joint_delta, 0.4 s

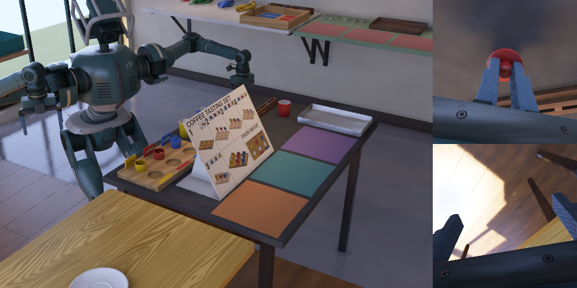R joints 132 88 -99 125 -68 116 -123, 284 -374 213, -1 -1 -100, 25 97 -1, 110. L joints 86 120 -89 105 91 -87 -19, 195 604 51, -1 0 -100, 6 100 0, 15. Torso joints 241. Base. Camera 1945 -839 1007, -71 52 -47, 59 80 0

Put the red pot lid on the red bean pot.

R502501496501498498499500 L511478619536534377563496 T501 B500500500
